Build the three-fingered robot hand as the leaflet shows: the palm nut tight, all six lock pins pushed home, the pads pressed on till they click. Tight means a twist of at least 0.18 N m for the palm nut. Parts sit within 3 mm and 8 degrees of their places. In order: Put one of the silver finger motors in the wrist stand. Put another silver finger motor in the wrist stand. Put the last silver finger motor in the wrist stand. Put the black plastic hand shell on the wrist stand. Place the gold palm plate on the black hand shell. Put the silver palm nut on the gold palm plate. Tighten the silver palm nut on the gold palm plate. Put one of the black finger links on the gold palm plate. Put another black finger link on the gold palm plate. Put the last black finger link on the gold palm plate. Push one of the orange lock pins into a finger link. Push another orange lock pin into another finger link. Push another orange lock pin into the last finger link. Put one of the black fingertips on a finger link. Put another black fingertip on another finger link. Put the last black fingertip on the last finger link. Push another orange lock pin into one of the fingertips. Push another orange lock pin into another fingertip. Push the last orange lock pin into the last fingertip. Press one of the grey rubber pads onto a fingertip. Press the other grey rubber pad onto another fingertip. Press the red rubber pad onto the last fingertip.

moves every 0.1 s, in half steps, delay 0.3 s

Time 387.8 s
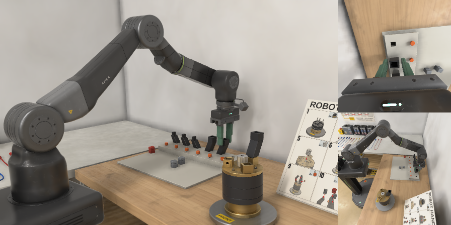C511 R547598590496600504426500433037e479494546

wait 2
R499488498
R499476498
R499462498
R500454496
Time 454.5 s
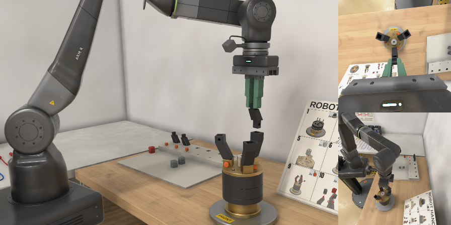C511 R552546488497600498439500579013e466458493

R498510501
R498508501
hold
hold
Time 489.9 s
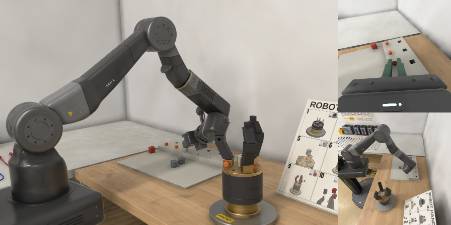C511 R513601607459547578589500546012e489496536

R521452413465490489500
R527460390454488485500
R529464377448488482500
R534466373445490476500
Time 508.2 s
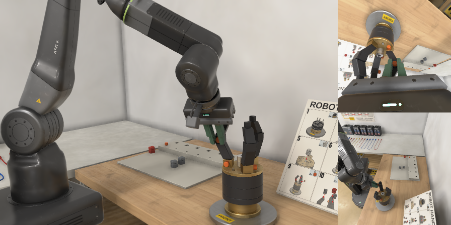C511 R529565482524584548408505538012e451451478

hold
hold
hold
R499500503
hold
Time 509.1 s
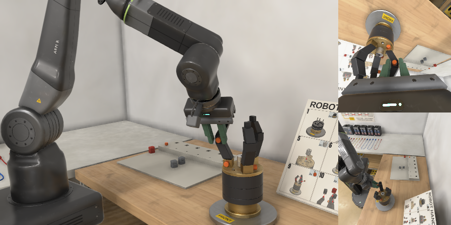C511 R529565482524584548408504538022e451451478

R469474491503506501500
R457484513509512504500
R445494542514520511500
R434504568522526520500
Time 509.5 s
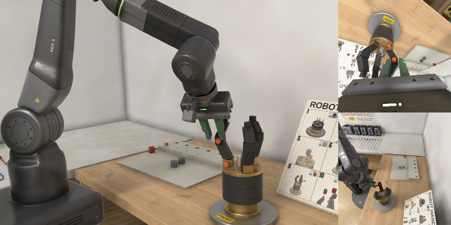C511 R526560478525584548408505539022e444448478

R428514588528532528500
R435520601533534535500
R444526610534534541500
R453530614533534546500
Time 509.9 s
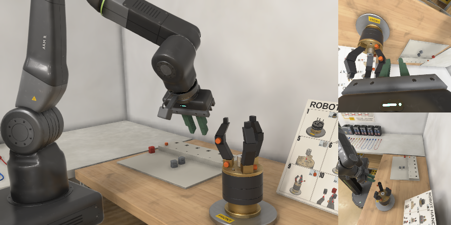C511 R515559487525581553415493551022e437446480

R461532617530534550500
R467532616529534553500
R471534614526534556500
R471534611525534557500
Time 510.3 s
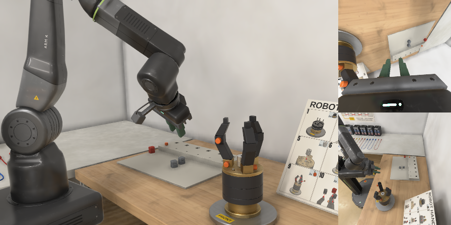C511 R501566513517572567442452566022e439447485

R471534611520534557500
R473534610518534558500
R473534610515534560500
R473534610513534561500
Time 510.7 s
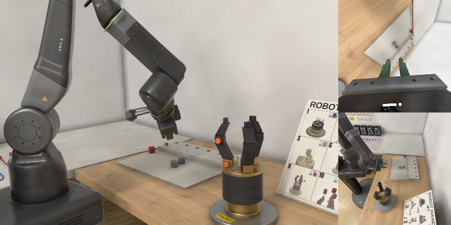C511 R495573537507564577486424564022e451451493

R474534612511534562500
R474534612511532562500
R472536613510532560500
R472536613507532557500
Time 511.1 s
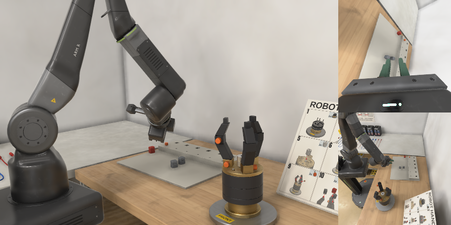C511 R490580558501558581531423555022e460456502

R473536615506530555500
R473536615506530555500
R480534614506528551500
R486530613508526546500
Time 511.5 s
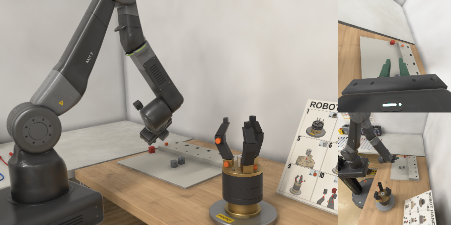C511 R484588586496552585577448535022e468468524

R498522602508524538500
R512512586508520529500
R529502570510520524500
R545494558513522520500
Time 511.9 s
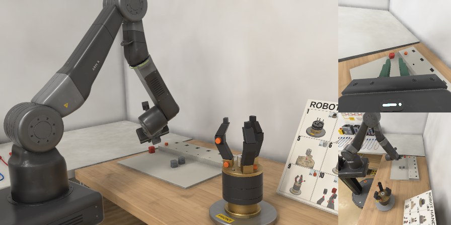C511 R480595608495547588595476518022e469476537

R548494545510518515500
R540502534507512510500
R527512522505508506500
R514518511
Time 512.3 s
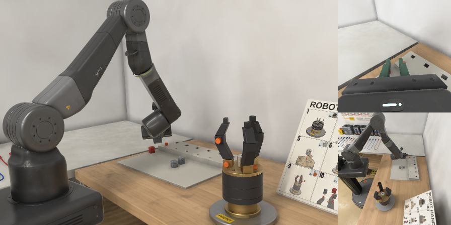C511 R486596624501540591600495502022e470483544

R506512504
R502506499
hold
R499498498
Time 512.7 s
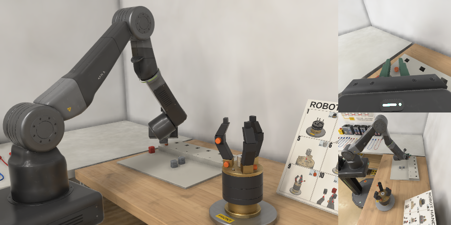C511 R492599629504537593600501495022e473488547

hold
hold
hold
R498498496
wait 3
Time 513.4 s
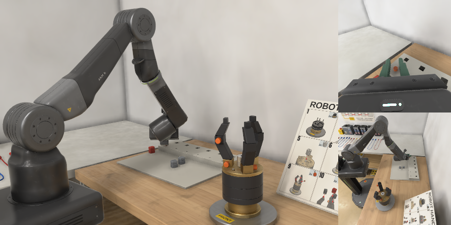C511 R493599630504537593600500495022e473489547

hold
R499498498
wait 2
R501512497
R500524496
R500528496
R499522498
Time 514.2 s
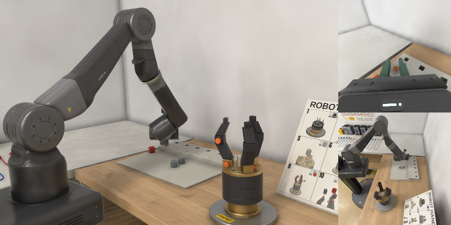C511 R493600629504537593600500495022e474489548

R499512498
hold
hold
hold
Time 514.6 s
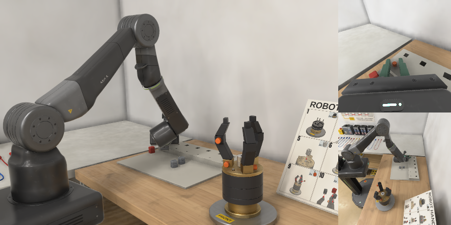C511 R493605629504537593600500495022e476493549

R498498501499500498477
hold
R499498498500500500500
hold
hold
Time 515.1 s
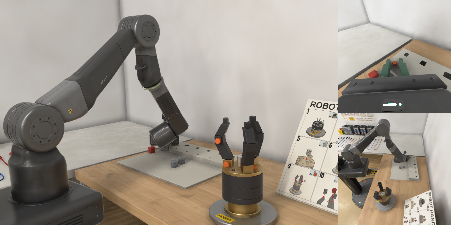C511 R493605629505538593600500495022e476493549

hold
R499492498
R499482498
R499470498
R499460498
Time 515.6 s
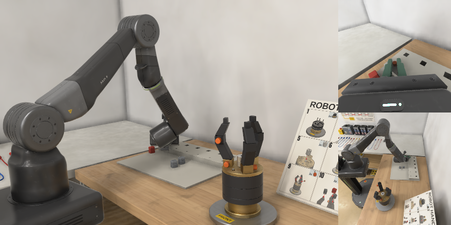C511 R493605629504538593600500495012e476493549

R506454495501500502500
R517452489502500504500
R540454477504498507500
R566460462505498513500
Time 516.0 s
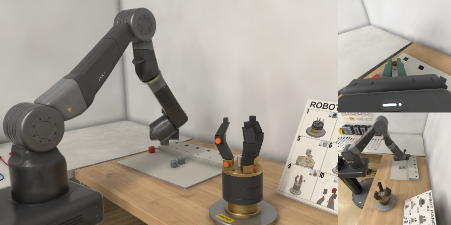C511 R494597629504537593600501495012e473487546

R585470443505498518500
R591476431502496521500
R590484420498496521500
R583492412493496522500
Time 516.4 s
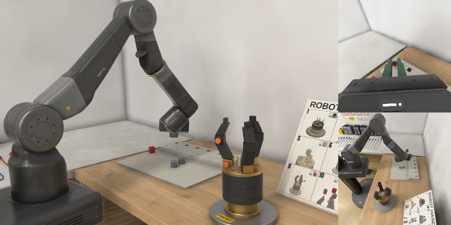C511 R507589621500535594599510497012e477483537

R578496406490498521500
R574500404488500520500
R570502399485502519500
R563502396481502521500
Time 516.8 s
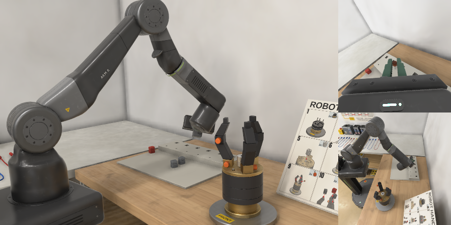C511 R524587605492537593597525499012e484484528

R559502391481502521500
R555502389479504520500
R551500389476506519500
R548496388476506519500
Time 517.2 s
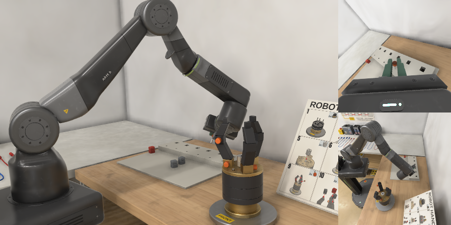C511 R541587579485547587591541493012e492485513

R548490388474508520500
R548482388472510519500
R547472390468512516500
R547464390465512516500
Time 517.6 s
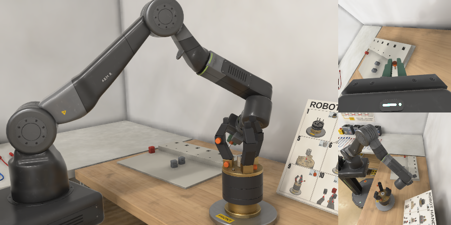C511 R551587557482558579584551482012e495486505

R546458391465514516500
R540456390465518516500
R536454390464522514500
R531452390463524512500
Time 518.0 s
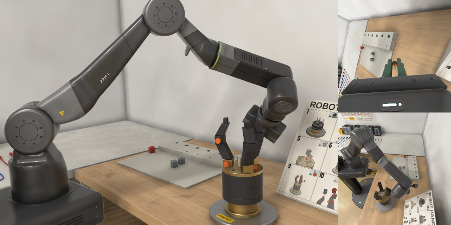C511 R564580529480575563573555459012e496485495

R524452389464526514500
R515454389465528516500
R502460394464528518500
R486468402466528522500
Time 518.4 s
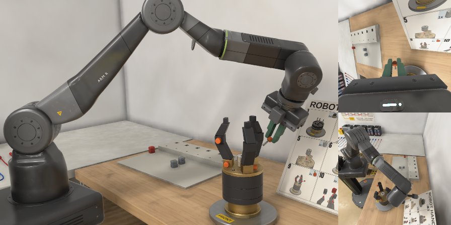C511 R570571507481586547560548436012e496484490

R471478409466528526500
R457486412466528531500
R450496424471526531500
R453504448479520524500
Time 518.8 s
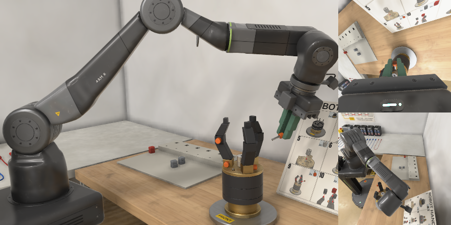C511 R569563481474593526533534412012e496484483

R463510472488512515500
R473516491494504505500
R482514500
hold
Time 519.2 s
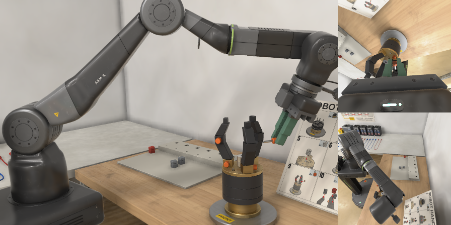C511 R561564469461591516513523403012e496485480

R496500502
hold
hold
hold
hold
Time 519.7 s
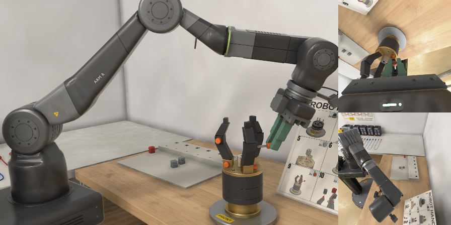C511 R559566469460591515513522403012e496484481

R496498502
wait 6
R493494499501498502500
R488492499
R484492499
R483496497
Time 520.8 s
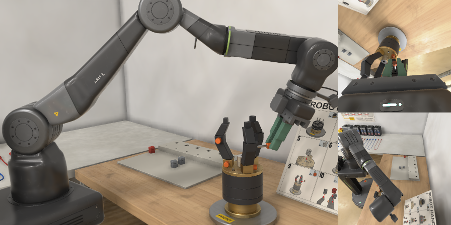C511 R558566469460590515513522403012e496484481

R483498497500498500500
R486498498
hold
hold
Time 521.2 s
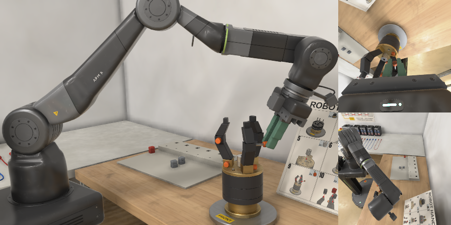C511 R556565469460590515514522403012e494482481

hold
R491498500499500498500
R483498497500500496500
R479496498502500495500
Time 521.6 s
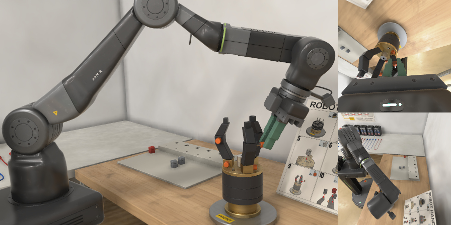C511 R555565468459590515514522404012e493481481

R479496498500502496500
R483498497500502496500
R486498498
hold
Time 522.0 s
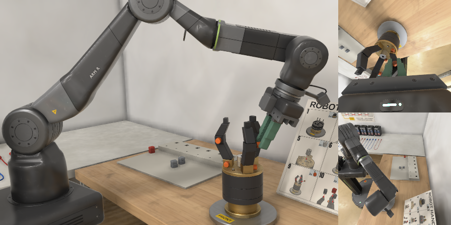C511 R551565468462591515515522404012e489477480

hold
R491500500500500500510
hold
R491500500499500503500
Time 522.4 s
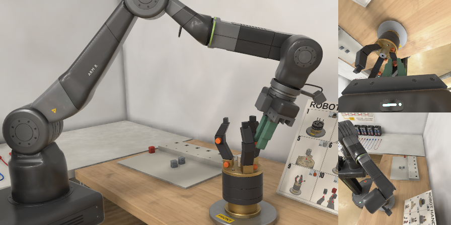C511 R551565468464592516515522404012e488475480

hold
R495496498
R501486497
R509472495
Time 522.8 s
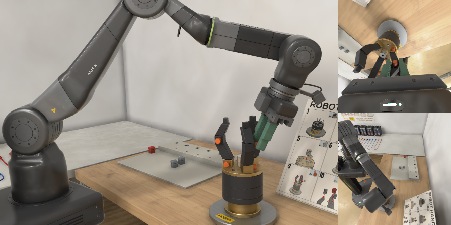C511 R550565468464592515515522404022e488475480

R521454496
R526440498500498500500
R517438503502494499500
R502446513503488496500
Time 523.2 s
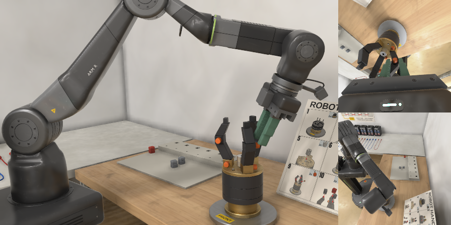C511 R552561467463592515515522403022e488475480

R485454528504478495500
R471462544508470494500
R458472567511458490500
R446480584512448489500
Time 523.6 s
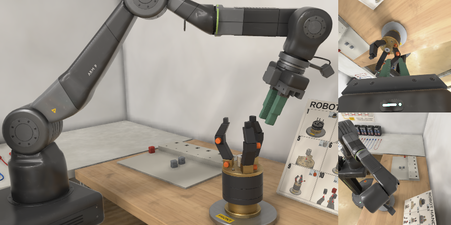C511 R554548470464592513524523406022e486473482

R444486596512440489500
R446494597514434488500
R447498594514434488500
R450498591514434488500
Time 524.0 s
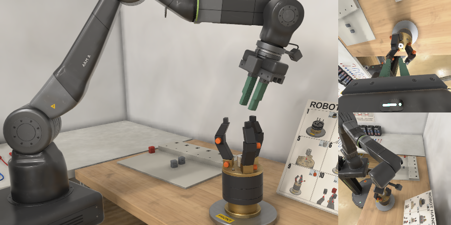C511 R544543487467594508559528424022e474463491

R452496590512434489500
R452498587513432491500
R453500584513432491500
R455500584512434492500
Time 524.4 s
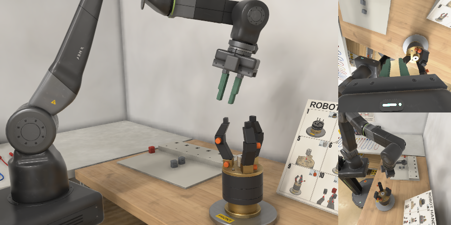C511 R534543508472596502590527466022e462457499

R455502584512434492500
R456510581512432492500
R459518577512432492500
R460528575511434495500
